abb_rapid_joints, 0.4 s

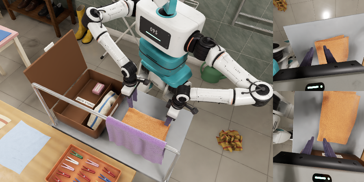R joints 103 -1 -117 98 -78 56 -17, 349 74 77, -3 10 -99, 94 34 0, 41. L joints 92 83 -112 139 -104 71 -13, 285 287 74, 4 -9 -99, 94 34 0, 44. Torso joints 386. Base. Camera 829 547 1066, -44 -42 -79, -72 69 4
T_ROB_R: MoveAbsJ [103.1,-0.8,-116.8,98.4,-77.8,56.0,-17.2], vmax, fine, tool0;
T_ROB_R: g_MoveTo 40.6;
T_ROB_L: MoveAbsJ [91.9,83.4,-112.1,139.4,-104.4,71.2,-12.9], vmax, fine, tool0;
T_ROB_L: g_MoveTo 44.1;
Set_torso [386.3];
Set_base [0.0,0.0,0.0];

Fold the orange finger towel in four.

T_ROB_R: MoveAbsJ [108.8,1.2,-115.3,102.9,-74.3,58.4,-14.1], vmax, fine, tool0;
T_ROB_L: MoveAbsJ [92.4,83.8,-111.0,137.4,-102.3,71.1,-28.6], vmax, fine, tool0;
